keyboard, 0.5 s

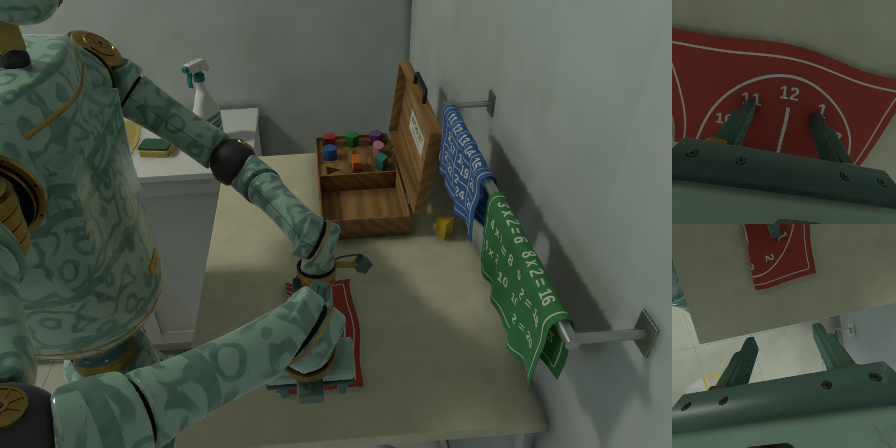R -55 655 491, -2 94 34, 100 0 7, 69. L -56 791 729, -1 100 -1, 5 -1 -100, 69. Base. Camera 805, -2 60 80, 100 4 0

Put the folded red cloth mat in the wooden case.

L> f2 x15
